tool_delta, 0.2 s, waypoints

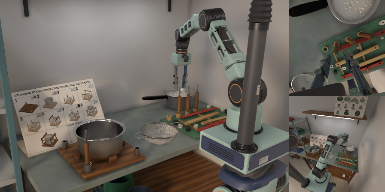R 205 495 1683, 0 100 0, 89 0 45, 41. Base. Camera 1551, 0 32 95, 100 -1 0

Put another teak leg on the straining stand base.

R500500538
